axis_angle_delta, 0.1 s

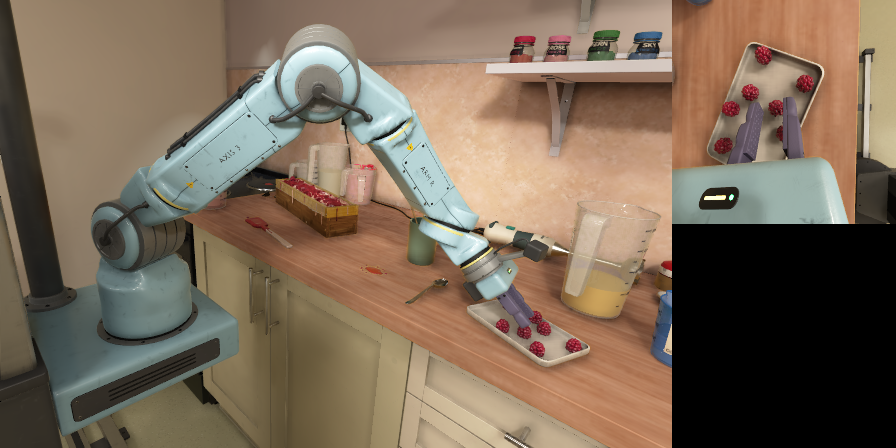R 456 -511 953, 13 -72 -68, -98 -18 0, 25. Base. Camera -147 -660 1269, 69 66 -31, 70 -71 5

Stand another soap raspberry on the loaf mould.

position: 0.3 -0.3 -1.2; rotation: -0.24 0.41 0.88 0.1
base: 0.0 0.0 0.0
